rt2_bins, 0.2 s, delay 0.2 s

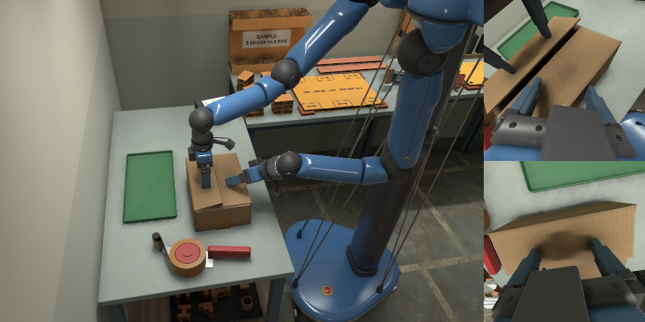R 609 76 130, 0 0 -100, 12 -99 0, 94. L 494 81 109, 65 -41 -64, -72 -61 -33, 82. Base. Camera 595 1050 1048, -9 -75 -66, -100 9 3

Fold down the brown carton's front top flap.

0 132 126 150 128 128 128 0 122 131 144 128 128 128 35 128 128 128
